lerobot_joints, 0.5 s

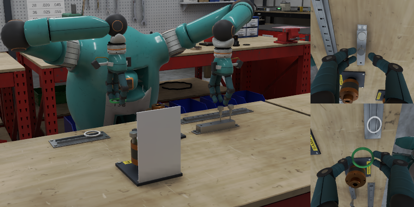R joints 120 72 -72 121 -70 93 77, 409 -154 995, 0 -1 -100, -100 0 0, 47, tips 0 -32 145, 12 33 147, -12 32 146. L joints 136 70 -104 104 -67 78 54, 497 192 966, 0 0 -100, 100 -1 0, 27, tips 0 23 145, 12 -22 147, -12 -22 147. Torso joints 405. Base. Camera 1627 -632 1320, -86 43 -26, 45 89 -2
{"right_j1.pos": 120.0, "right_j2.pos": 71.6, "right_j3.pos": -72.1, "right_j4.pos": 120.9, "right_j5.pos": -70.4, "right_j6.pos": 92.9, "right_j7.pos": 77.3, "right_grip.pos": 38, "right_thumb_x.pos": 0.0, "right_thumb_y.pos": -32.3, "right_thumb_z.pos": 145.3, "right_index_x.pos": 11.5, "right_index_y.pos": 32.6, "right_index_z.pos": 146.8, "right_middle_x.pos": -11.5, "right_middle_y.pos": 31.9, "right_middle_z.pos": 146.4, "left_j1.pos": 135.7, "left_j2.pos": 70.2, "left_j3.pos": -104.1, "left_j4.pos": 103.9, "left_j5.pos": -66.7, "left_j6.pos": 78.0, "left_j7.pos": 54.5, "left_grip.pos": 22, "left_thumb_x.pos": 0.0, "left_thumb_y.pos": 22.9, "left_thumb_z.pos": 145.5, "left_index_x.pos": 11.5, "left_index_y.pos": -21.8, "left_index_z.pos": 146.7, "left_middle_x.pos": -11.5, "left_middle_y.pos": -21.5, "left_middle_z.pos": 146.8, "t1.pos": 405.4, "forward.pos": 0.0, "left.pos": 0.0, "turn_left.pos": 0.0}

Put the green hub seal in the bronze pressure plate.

{"right_j1.pos": 124.7, "right_j2.pos": 50.0, "right_j3.pos": -75.1, "right_j4.pos": 104.7, "right_j5.pos": -72.9, "right_j6.pos": 92.1, "right_j7.pos": 82.9, "right_grip.pos": 26, "right_thumb_x.pos": 0.0, "right_thumb_y.pos": -18.6, "right_thumb_z.pos": 142.2, "right_index_x.pos": 11.5, "right_index_y.pos": 20.9, "right_index_z.pos": 144.8, "right_middle_x.pos": -11.5, "right_middle_y.pos": 21.3, "right_middle_z.pos": 144.5, "left_j1.pos": 136.0, "left_j2.pos": 70.2, "left_j3.pos": -104.0, "left_j4.pos": 103.9, "left_j5.pos": -66.6, "left_j6.pos": 78.2, "left_j7.pos": 54.6, "left_grip.pos": 22, "left_thumb_x.pos": 0.0, "left_thumb_y.pos": 22.6, "left_thumb_z.pos": 145.2, "left_index_x.pos": 11.5, "left_index_y.pos": -21.7, "left_index_z.pos": 146.8, "left_middle_x.pos": -11.5, "left_middle_y.pos": -21.9, "left_middle_z.pos": 146.9, "t1.pos": 404.4, "forward.pos": 0.0, "left.pos": 0.0, "turn_left.pos": 0.0}
